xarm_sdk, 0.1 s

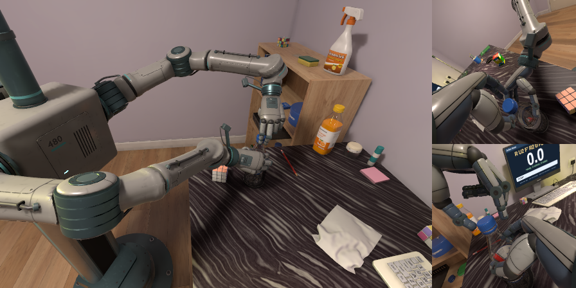R 586 308 142, 14 85 -50, 99 -17 0, 51, tips 17 11 123, 22 75 123, 5 80 123, -12 77 120, -28 72 107. L 586 306 224, 1 -1 -100, -26 97 -1, 45, tips 15 -17 122, 24 -77 123, 6 -76 123, -8 -30 71, -17 -31 64. Camera 614 -291 623, -24 76 -60, 95 32 2
right.set_servo_cartesian([585.9, 308.4, 142.2, -179.7, -60.0, 80.2])
right.set_gripper_position(470)
right.move_thumb(16.6, 11.0, 122.9)
right.move_index(22.3, 75.2, 123.2)
right.move_middle(4.9, 79.6, 123.0)
right.move_ring(-11.8, 77.0, 119.5)
right.move_little(-28.0, 72.3, 107.4)
left.set_servo_cartesian([586.4, 305.8, 223.8, -179.2, 0.2, -165.0])
left.set_gripper_position(409)
left.move_thumb(14.7, -16.6, 122.2)
left.move_index(24.0, -76.7, 123.1)
left.move_middle(6.1, -76.1, 123.0)
left.move_ring(-8.0, -29.8, 71.4)
left.move_little(-17.5, -30.6, 63.6)

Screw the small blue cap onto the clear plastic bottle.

right.set_servo_cartesian([586.6, 308.9, 137.1, -180.1, -59.7, 80.5])
right.set_gripper_position(335)
right.move_thumb(9.1, 33.9, 117.0)
right.move_index(21.2, 59.3, 120.8)
right.move_middle(4.9, 69.3, 120.9)
right.move_ring(-11.4, 71.2, 118.7)
right.move_little(-27.9, 72.6, 107.4)
left.set_servo_cartesian([587.3, 306.5, 223.3, -179.1, 0.1, -164.9])
left.set_gripper_position(398)
left.move_thumb(14.8, -17.2, 122.2)
left.move_index(23.5, -76.6, 123.1)
left.move_middle(6.0, -77.0, 123.0)
left.move_ring(-9.0, -31.1, 75.5)
left.move_little(-17.5, -31.6, 66.2)
